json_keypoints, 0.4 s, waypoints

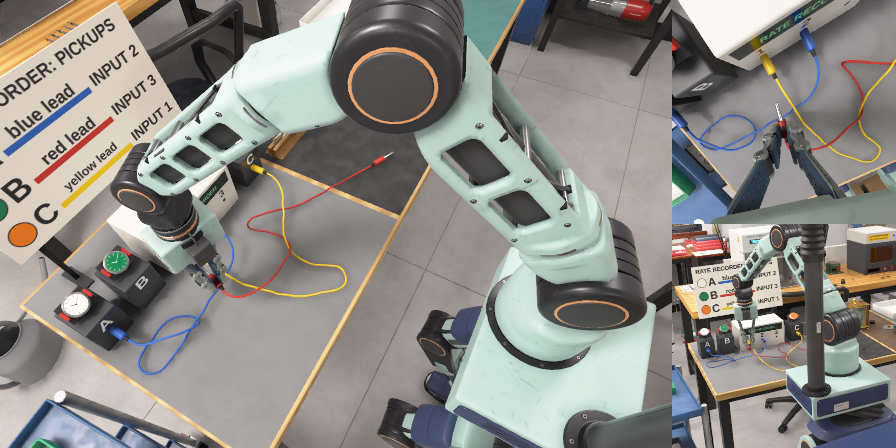R 540 159 79, 0 -1 -100, -24 -97 1, 12. Base. Camera 171 332 745, 29 -47 -83, -87 -48 -3
{"arm": {"points": [540.6, 160.5, 198.7, 544.0, 174.3, 78.5, 536.2, 143.5, 78.9]}, "base": [0.0, 0.0, 0.000]}

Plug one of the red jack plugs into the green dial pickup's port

{"arm": {"points": [589.9, 224.5, 183.4, 590.4, 233.1, 63.3, 589.9, 213.1, 63.6]}}
